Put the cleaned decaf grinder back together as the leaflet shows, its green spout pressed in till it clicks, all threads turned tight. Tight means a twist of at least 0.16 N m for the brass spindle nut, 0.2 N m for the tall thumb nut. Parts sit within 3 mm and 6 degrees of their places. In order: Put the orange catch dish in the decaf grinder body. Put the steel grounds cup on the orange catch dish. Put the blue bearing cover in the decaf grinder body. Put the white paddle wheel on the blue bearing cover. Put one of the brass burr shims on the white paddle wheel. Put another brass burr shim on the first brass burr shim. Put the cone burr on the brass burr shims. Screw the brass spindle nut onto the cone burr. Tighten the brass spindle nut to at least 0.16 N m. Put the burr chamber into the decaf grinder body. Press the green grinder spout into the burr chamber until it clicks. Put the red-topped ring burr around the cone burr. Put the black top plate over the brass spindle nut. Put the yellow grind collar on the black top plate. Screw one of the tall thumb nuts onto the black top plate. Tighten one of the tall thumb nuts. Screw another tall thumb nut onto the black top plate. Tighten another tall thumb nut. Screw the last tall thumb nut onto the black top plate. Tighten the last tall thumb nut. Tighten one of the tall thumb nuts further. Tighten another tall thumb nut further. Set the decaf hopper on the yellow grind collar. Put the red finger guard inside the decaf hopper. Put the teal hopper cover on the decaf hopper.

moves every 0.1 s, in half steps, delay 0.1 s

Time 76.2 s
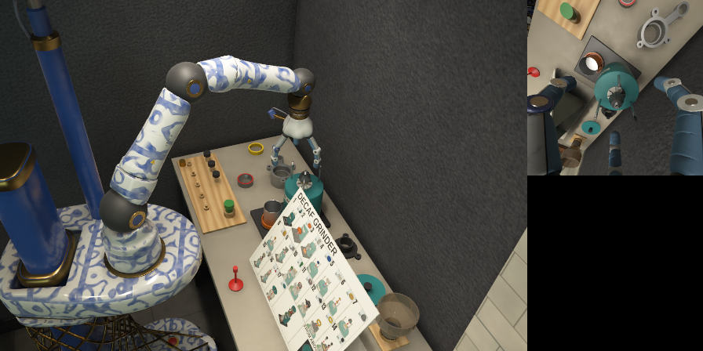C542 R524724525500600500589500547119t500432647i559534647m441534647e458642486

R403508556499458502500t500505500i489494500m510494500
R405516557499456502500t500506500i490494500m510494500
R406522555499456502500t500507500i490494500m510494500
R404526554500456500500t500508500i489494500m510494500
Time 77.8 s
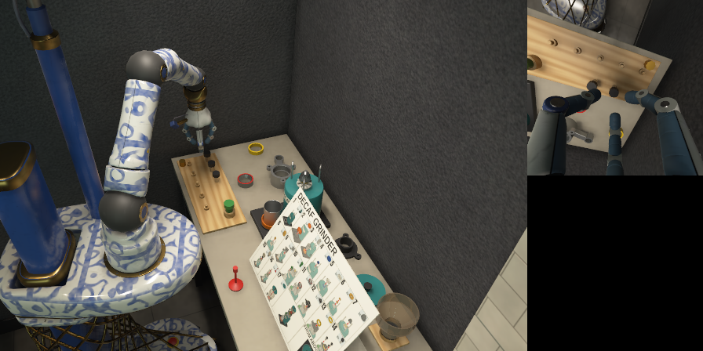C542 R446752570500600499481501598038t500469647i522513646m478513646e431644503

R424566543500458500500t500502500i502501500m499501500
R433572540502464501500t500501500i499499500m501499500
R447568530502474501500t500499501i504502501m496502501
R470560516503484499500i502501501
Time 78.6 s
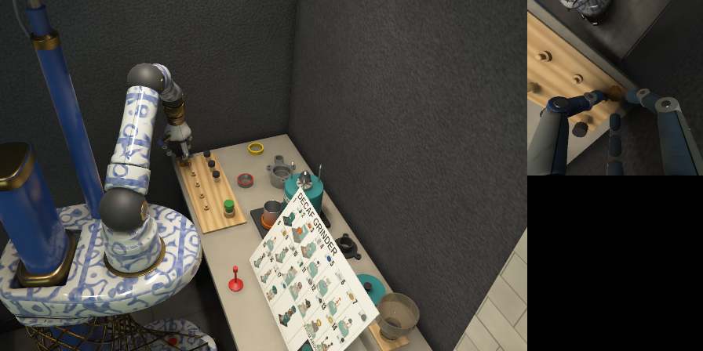C542 R428773580500600500449500586037t500472646i523513646m477513646e426660517

R501498498
hold
R501500498
R503510499
R503522499
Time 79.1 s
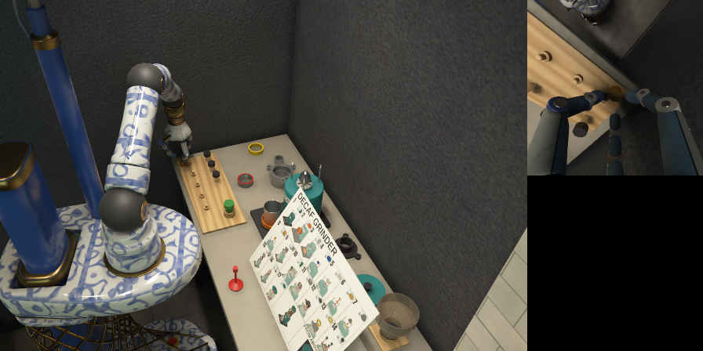C542 R428773580500600500449500586037t500472646i523513646m477513646e426660517

R502526501
R500526500
R500524500
R500518500
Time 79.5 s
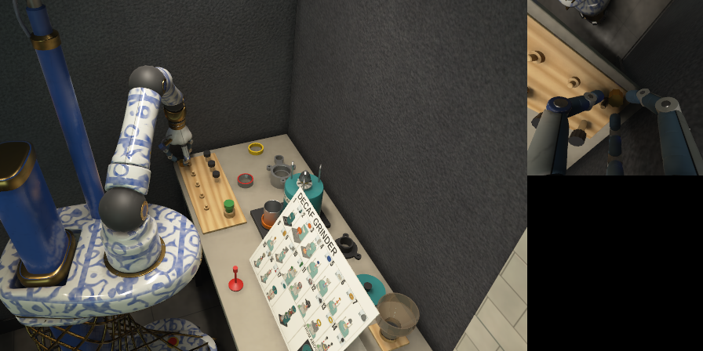C542 R428778580500600500449500586037t500472646i523513646m477513646e426663519

R501510498
hold
R500500500
hold
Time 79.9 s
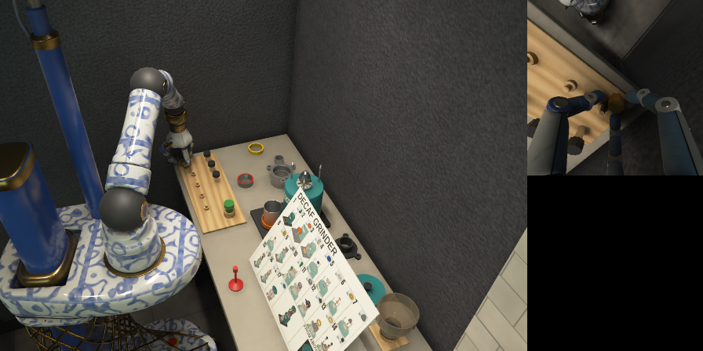C542 R428781580500600500449500586037t500472646i523513646m477513646e426665520

Rt500502500i498499500m501499500
Rt500504500i496498500m503498500
Rt500504500
Rt500504500i496498500m503498500
Rt500504500i496498500m503498500
Rt500504500i496498500m503498500
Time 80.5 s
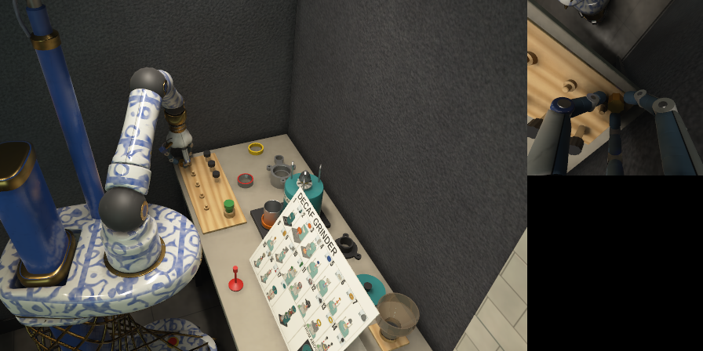C542 R428781580500600500449500586030t500477646i519511646m480511646e426665520

Rt500504500i496498500m503498500
Rt500504500i500499500m504498500
Rt500504500i501500500
Rt500502499i495497498m503499499
Rt500508496i487493494m510494495
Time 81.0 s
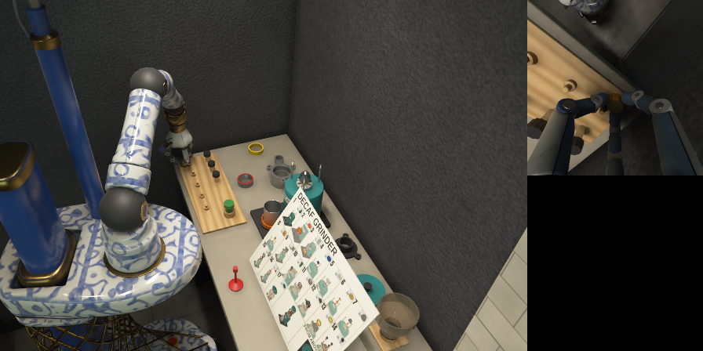C542 R428781580500600500449500586023t500481647i517510647m483510647e426665520

Rt500511494i482490491m514491492
R500496500i484491492m514492492
R501478498
R505454496500496500500i486492492
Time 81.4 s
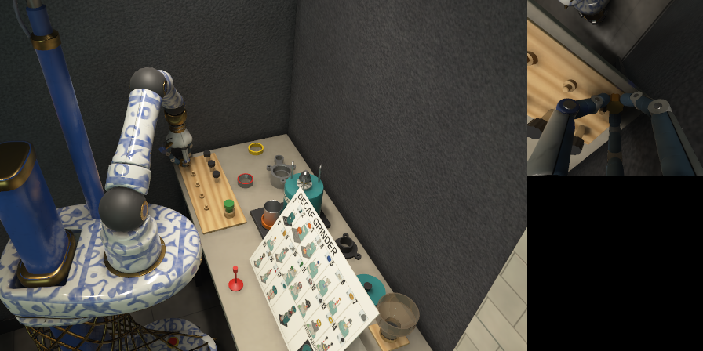C542 R428781580500600500449500586019t500483646i515509646m484509646e426665520

R520426487500490500500
R535408480499484502500t500511495i485491492m515492492
R550406471499474502500t500513494i483490490m517491490
R562412464498466499500t500514493i481489488m519490488
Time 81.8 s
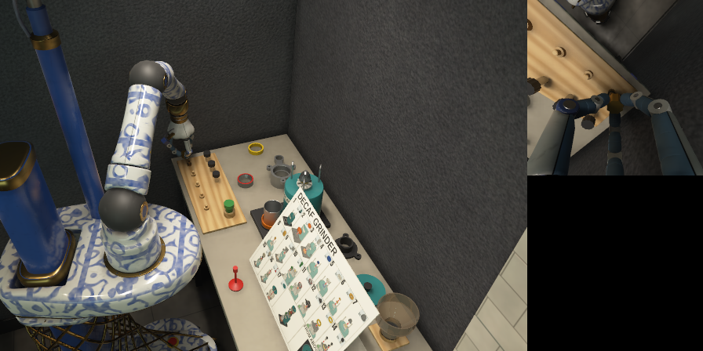C542 R432767578500600500444500583019t500483646i515509646m484509646e429655513

R570420460498464499500t500515492i480489487m520489487
R576428457497462501500m520489488e532456447
R580434455497462501500
R581438453498462499500
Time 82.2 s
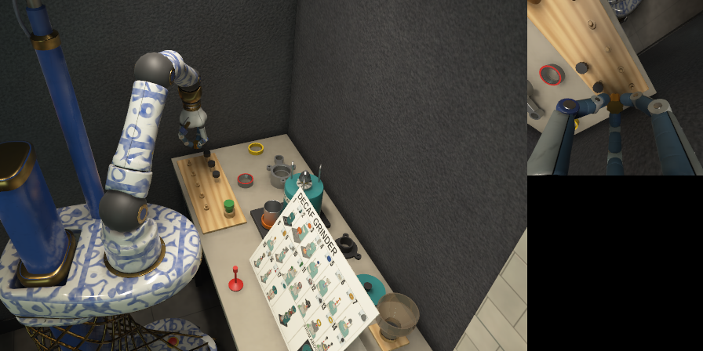C542 R446750570500600500424500565019t500483646i515508646m484509645e437644502

R583444450498462499500
R586446449499460502500
R589450448499462502500
R589454448498462499500
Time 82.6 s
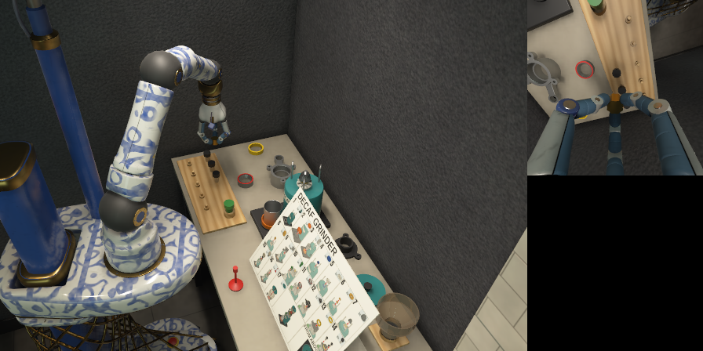C542 R464738560500600500409500541019t500483646i515508646m484509646e444638490

R589456448498462499500
R592460448498462499500
R593462446498460499500
R593466446498460499500
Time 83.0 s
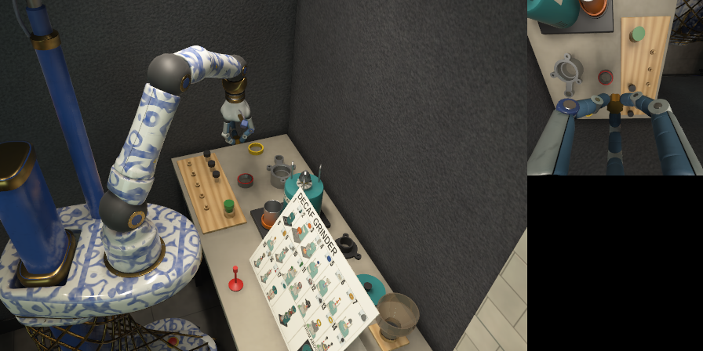C542 R483728549500600500401500515019t500483646i515508646m484509646e450635481

R593470446500462500500
R594474445500462500500
R595476443498462499500e532512480
R596480446498462499500e536516485
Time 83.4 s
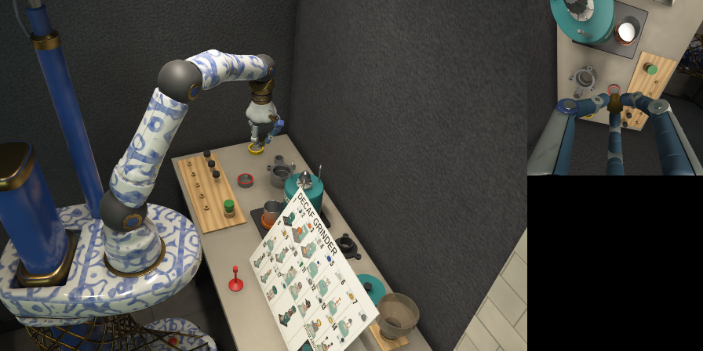C542 R503722537500600501401500486019t500483646i515508646m484509646e457635475

R596488446498462499500e543520485
R597498444500464500500e549524484
R590516447500470500500
R578532454500478500500
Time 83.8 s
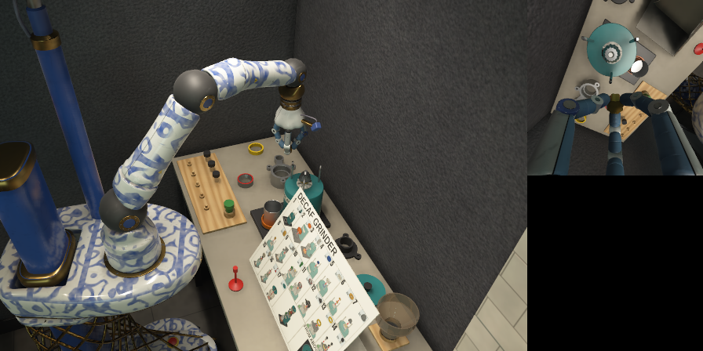C542 R523719526500600500409500460019t500483646i515508646m484509646e466639471

R551542469498488499500
R524542485499494497500
R505528496
hold
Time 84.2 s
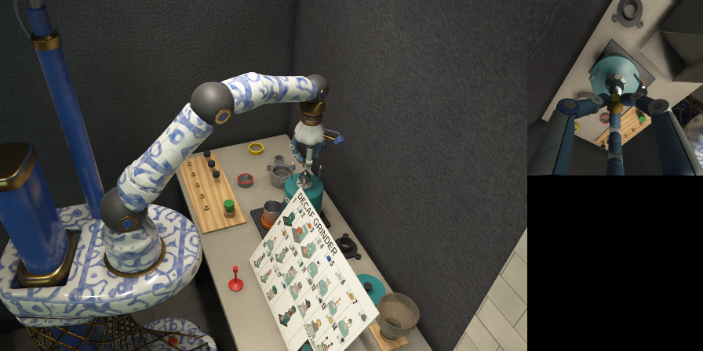C542 R535726519499600500413500450019t500483646i515508646m484509646e474645470

Rt500512494i483492490m517490490
Rt500510496i486494493m514492493
hold
R500504500i486493493
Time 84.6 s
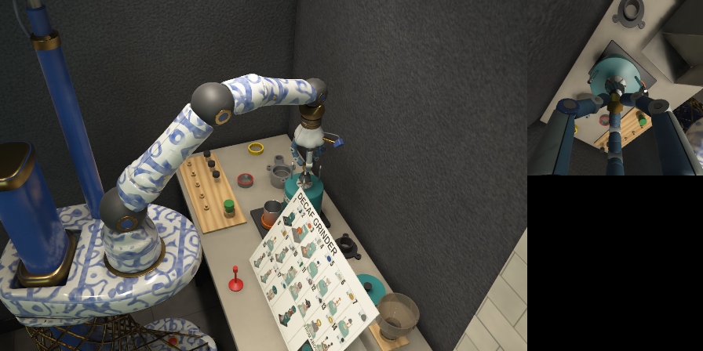C542 R535729519501600500414501449019t500483646i515509646m484509646e474645470

R499508502
R499512502
R500510500
R500510500
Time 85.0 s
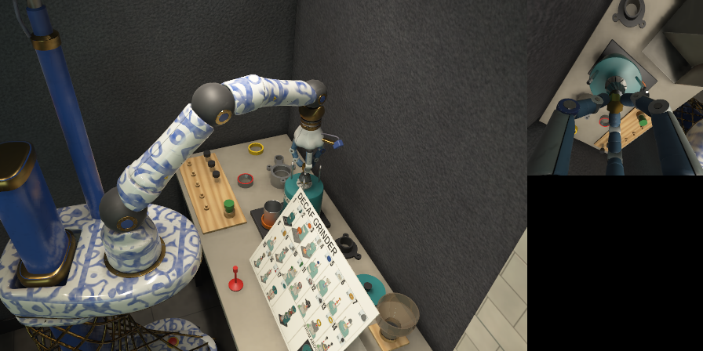C542 R535730519500600500414500449019t500482646i515509646m484509646e474646470

R500508500
R500504500
hold
Rt500510495m514492492
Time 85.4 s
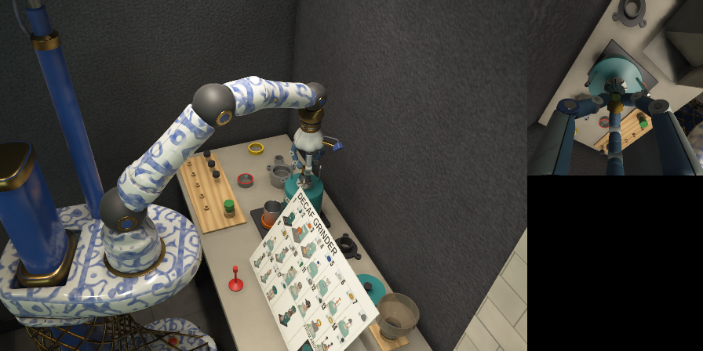C542 R535732519500600500414500450019t500483646i515509646m484509646e475646470

Rt500511494i485491491m515491491
R500502500500502500500t500510495i486492492m514492492
R498500499500516500500
R498500499500534500500t500511495i485492492m515492492
R498500499500566500500t500510495m514492492
R498500499500592500500i485494493m513492493
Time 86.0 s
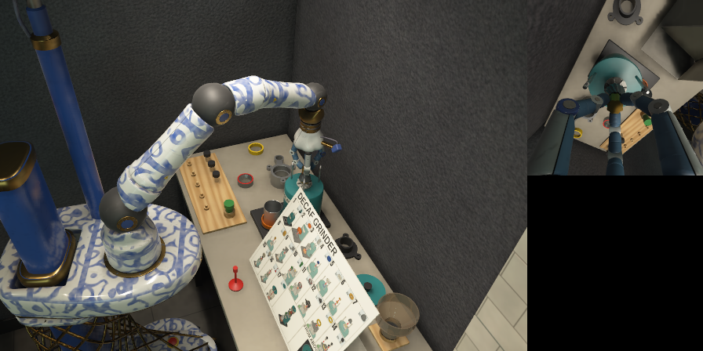C542 R535732519500600500408500460019t500482646i515508646m484509645e474646471

R498500499501606498500t500512494i483493491m515491491
R500500500501610498500t500514493i481492490m517490490
R500500500500610500500t500516492i479490488m519489488
R500500500500608500500
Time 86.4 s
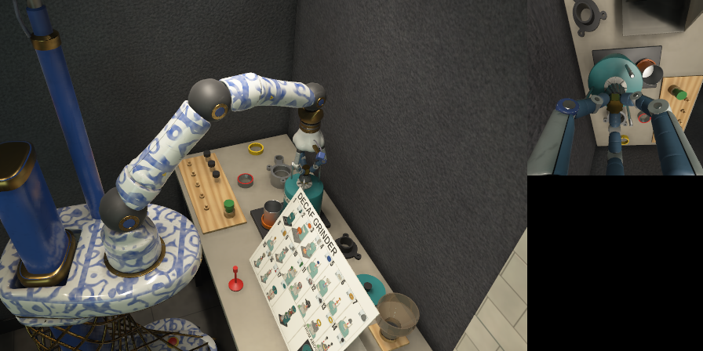C542 R535732519501600500405500532019t500482646i515508646m484509645e472645474

R500500500500610500500e484500525
R500498500500610500500
R500498500498610499500
R498498499499608497500
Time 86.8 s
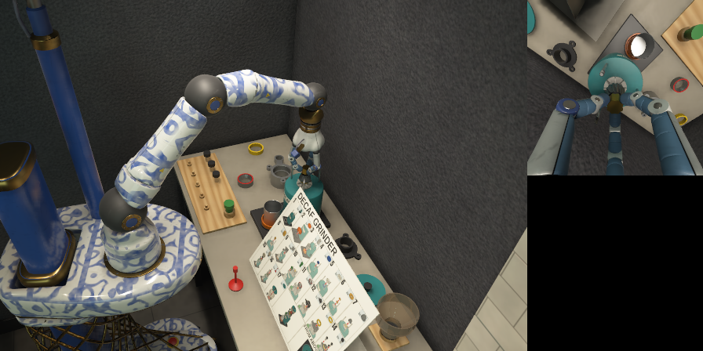C542 R535732519500600500448500585019t500483646i515508646m484509645e469645479

R498498499501608498500
R501498498501610498500
R501498498500610500500
R498498499500610500500
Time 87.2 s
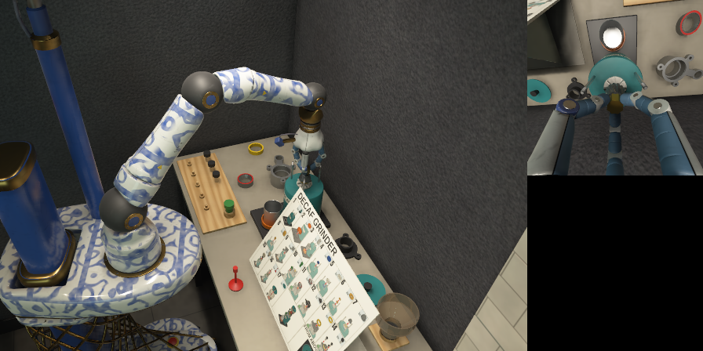C542 R535732519500600500534500594019t500483646i515508646m484509645e467646483

R499498497501610498500
R499498497499608497500e484506525
R499498497501608498500
R499498497501610498500
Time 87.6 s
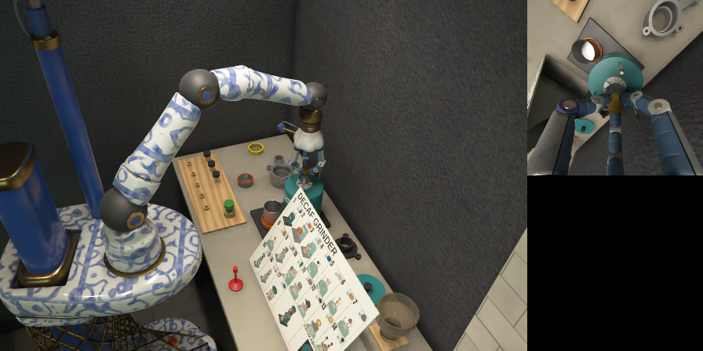C542 R535732519500600500591500541019t500483645i515509646m485509645e464647487

R499498497501610498500
R499496497500610500500i478491487m518487488
R499496497500610500500
R499496497499610497500
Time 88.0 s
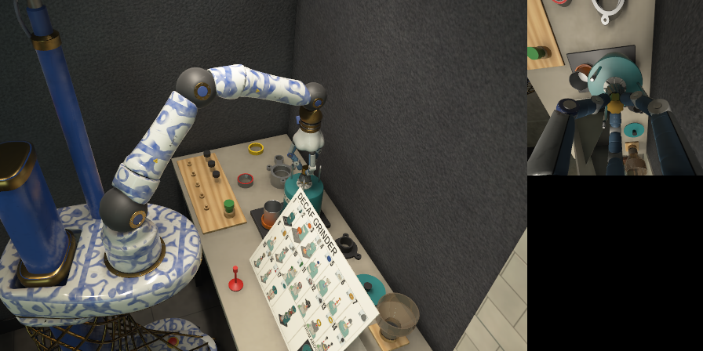C542 R535732519499600500593501463019t500483646i515508646m485509645e462648491

R498496496499608497500e485510526
R498496496501608498500
R498496496501610498500
R498496496501610498500
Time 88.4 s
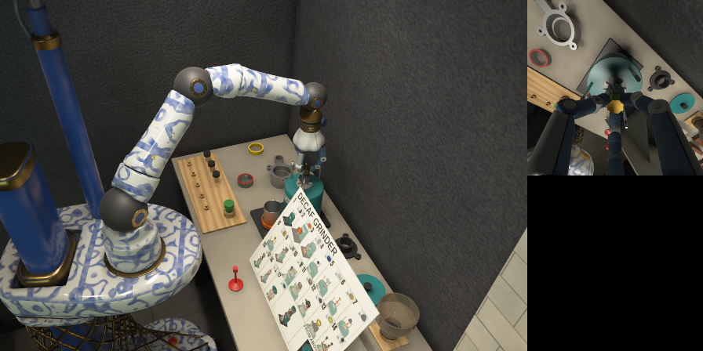C542 R535732519500600500539500408019t500483646i515509646m484509645e460650496

R497496498501610498500
R497496498501610498500
R497496498500610500500
R497496498500610500500e491520525
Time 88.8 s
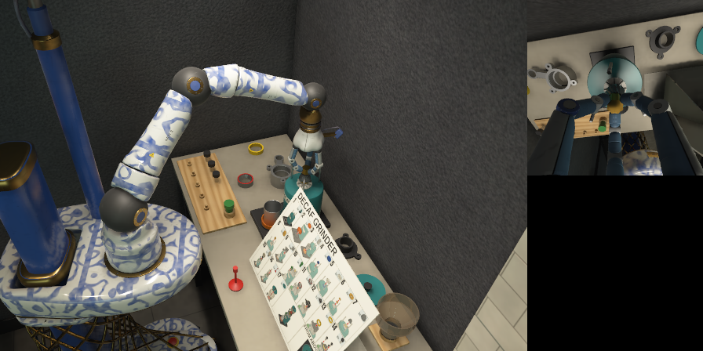C542 R535733519500600501461501408019t500483646i515509646m484508645e458653500

R497496498501608498500
R497494498499602497500
R496494499500566500500
hold
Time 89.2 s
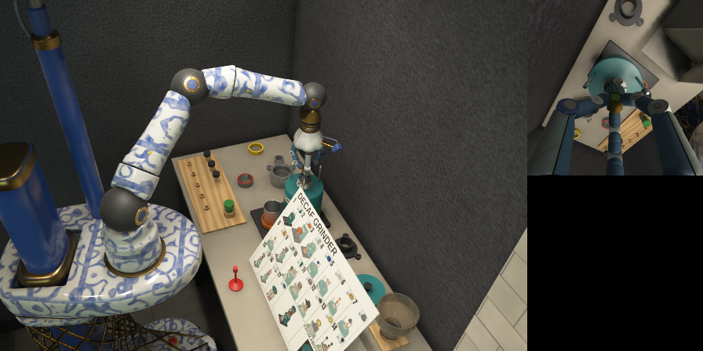C542 R535733519501600500407501463019t500482646i514508646m484508645e456657505

R498494499500504500500
hold
hold
R498498499500500500500
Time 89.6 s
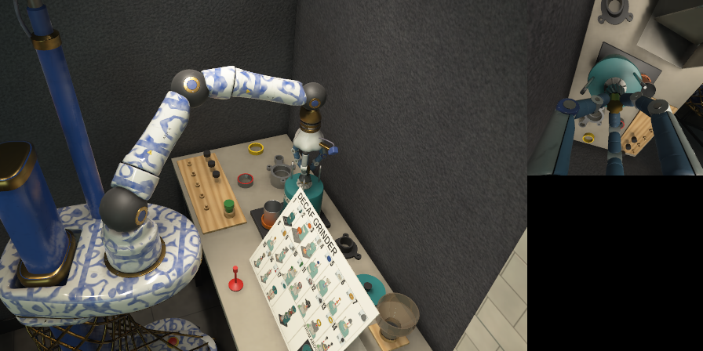C542 R535733519500600500404500474019t500482646i514509646m484508645e456657505

hold
Rm519489489
hold
R498498499
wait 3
Rt500515493i480490489m518490490
R497496501500494500500t500507497i490495495m509495496
R497494501500486500500t500499500i500501500m500500501
R497496501500474500500i501501500m499501500
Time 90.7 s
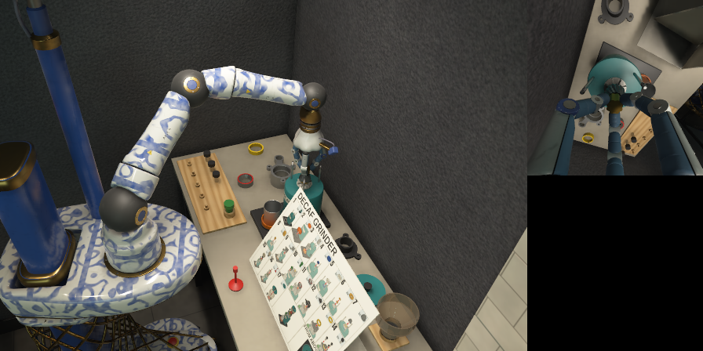C542 R535733519500600500404500472019t500482646i515509646m484508645e456657505

R497496501500462500500t500499500i501501500m499501500
R498498499499434502500t500499499i501501499m499502499
R500500500499408502500t500498499i502501499m497502499
R500500500499394502500t500497499i503501499m498501500
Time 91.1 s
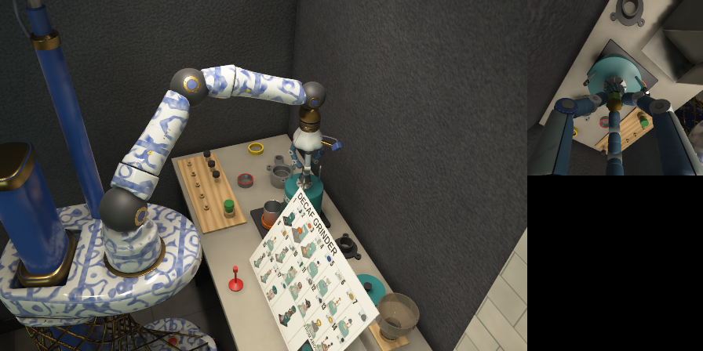C542 R535732519500600500417500445024t500479647i516510647m482509646e456655503

R500498500500392500500
R500498500500392500500t500499500i503501500m499501500e507486483
R501500498499392502500t500499501m499501501
R500500500499392502500i502501501m498502501
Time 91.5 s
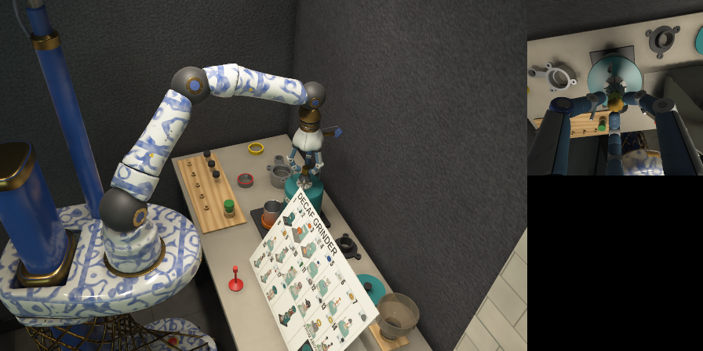C542 R535732519500600500470500404029t500476646i519511646m480510646e458652499

R500498500499392502500
R500500500499392502500t500499500
R500500500499392502500
R500500500501392503500
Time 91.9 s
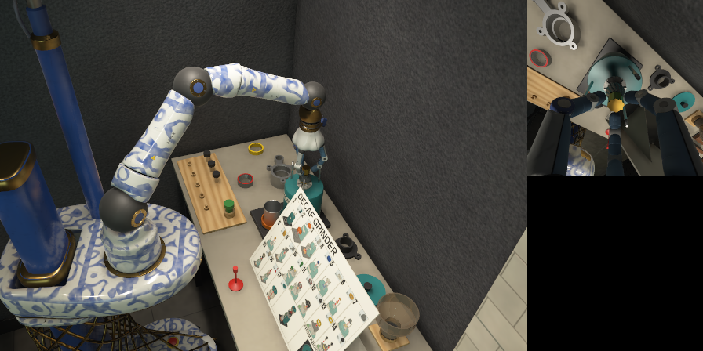C542 R535732519500600500556500417033t500476647i521512647m479512646e460649494

R500498500501392503500
R501500498499392502500e508494484
R501500498499392502500
R500500500499392502500
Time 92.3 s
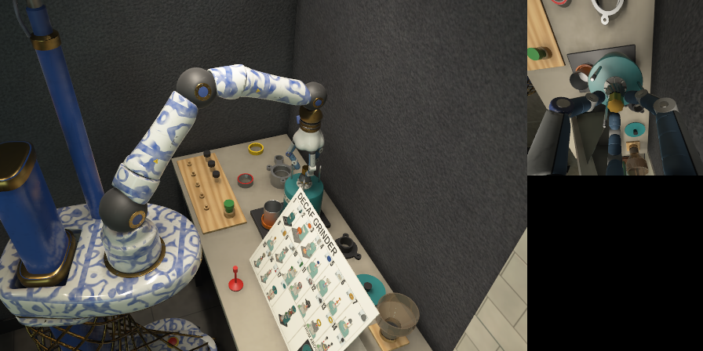C542 R535732519500600500598500481033t500475646i521512647m479512646e463648490

R500498500500392500500
R500500500500392500500
R500500500499392502500
R500500500499392502500
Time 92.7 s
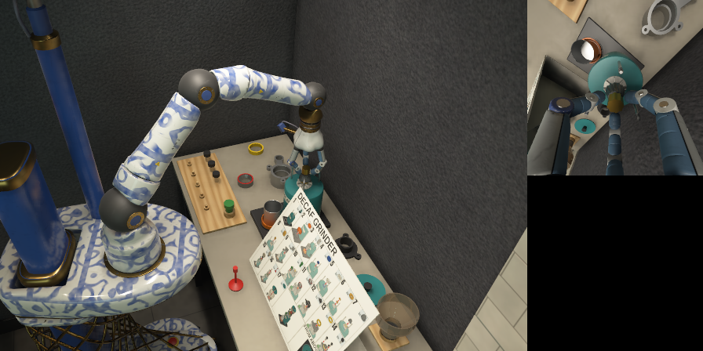C542 R535732519500600500582500557033t500475646i521512647m479512646e465646485

R500498500499392502500e509498487
R498498499499392502500
R499500502499392502500
R501500498499392502500
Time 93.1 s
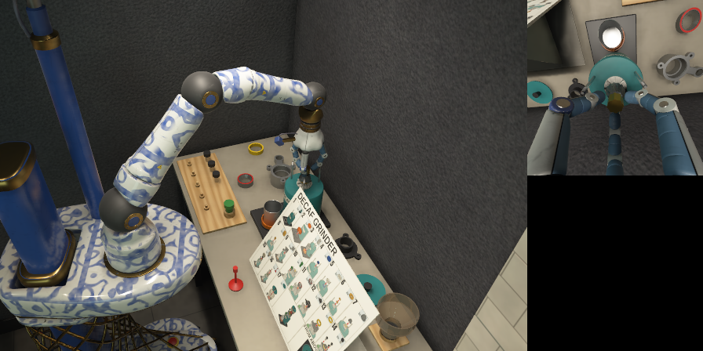C542 R535732519500600500517500599033t500475646i521512647m479512646e467645482

R501500498499392502500
R500500500500392500500
R499500502500392500500
R498500499499392502500
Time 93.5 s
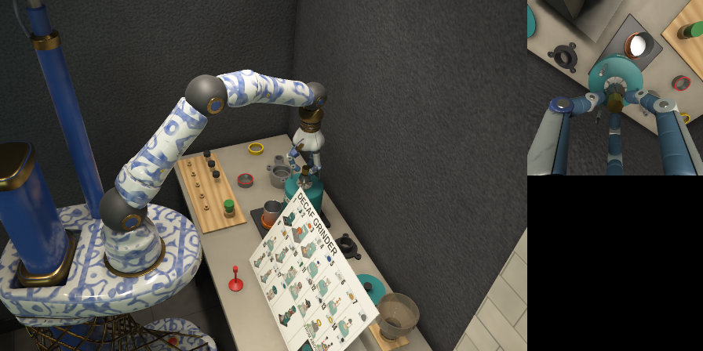C542 R535732519500600499450500587033t500475646i521512647m479512646e470645477

R500500500499392502500
R500500500500392500500e510502485
R500500500500392500500
R498500499499392502500
